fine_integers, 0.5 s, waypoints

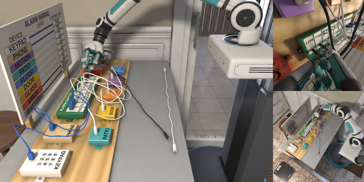R 753 -74 926, 29 60 -74, 84 20 49, 17, tips 0 32 88, 7 -2 144, -6 -9 126, -4 5 143, 18 4 103. Base. Camera 459 944 1377, 4 -87 -49, -100 -4 -1
75270,-7388,92574,-15847,-23547,-10792,1671,0,3216,8796,729,-209,14370,-556,-899,12640,-351,528,14304,1807,447,10315,0,0,0

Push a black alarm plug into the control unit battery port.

75124,-7346,91213,-15869,-23543,-10737,2100,0,2779,10010,-612,316,13429,-1228,-1712,11240,473,-466,13391,1982,640,9328,-2,0,0
